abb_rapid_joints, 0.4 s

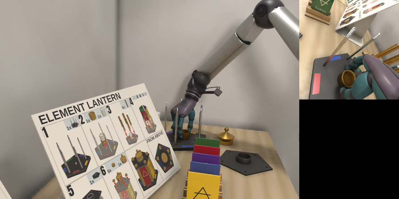R joints 48 55 11 82 34 54 -121, 511 -236 838, 0 0 -100, 54 84 0, 47, tips 16 15 124, 24 77 125, 6 77 125, -10 43 56, -22 42 51. Torso joints 684. Base. Camera 432 821 1255, 20 -94 -26, -98 -21 3
MoveAbsJ [47.6,55.5,11.2,81.9,34.4,54.5,-121.3], vmax, fine, tool0;
g_MoveTo 46.7;
Set_thumb [15.7,15.1,124.1];
Set_index [24.1,76.9,125.4];
Set_middle [6.3,76.7,124.7];
Set_ring [-10.4,42.9,55.7];
Set_little [-21.9,41.6,50.7];
Set_torso [684.3];
Set_base [0.0,0.0,0.0];

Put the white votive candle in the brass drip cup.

g_MoveTo 57.6;
Set_thumb [14.6,10.5,124.1];
Set_index [24.2,83.3,125.4];
Set_middle [6.3,83.1,125.7];
Set_ring [-10.3,40.8,63.2];
Set_little [-21.1,39.2,56.5];
